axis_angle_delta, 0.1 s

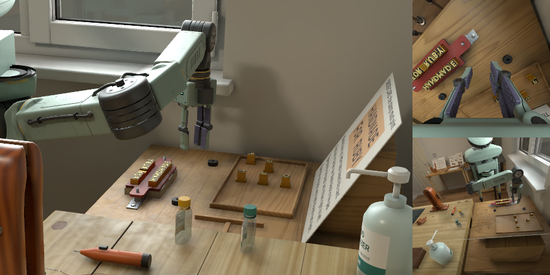R 623 133 79, -1 0 -100, 77 63 -1, 37. Base. Camera 635 -1395 585, 1 95 -31, 100 0 4

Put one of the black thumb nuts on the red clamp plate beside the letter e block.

position: 3.8 3.8 -0.6; rotation: 0.01 -0.03 1.00 22.5; gripper: 3.4
base: 0.0 0.0 0.0
